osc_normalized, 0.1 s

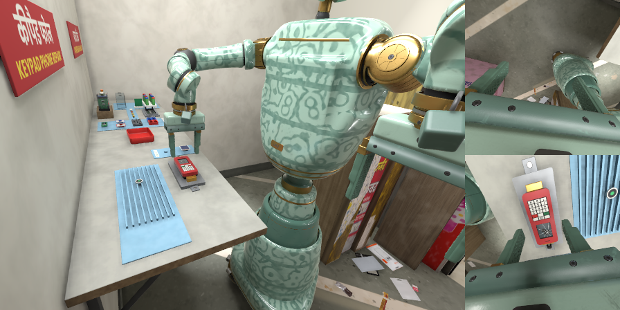R 443 -98 79, 1 0 -100, 100 -5 1, 64. L 341 427 198, 0 0 -100, 0 -100 0, 110. Base. Camera 650 499 373, -49 -76 -43, -86 51 8

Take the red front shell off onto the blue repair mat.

[0.004, 0.002, -0.064, 0.000, 0.000, 0.000, -0.17, 0.000, 0.000, 0.000, 0.000, 0.000, 0.000, -1.00, 0.000, 0.000, 0.000]
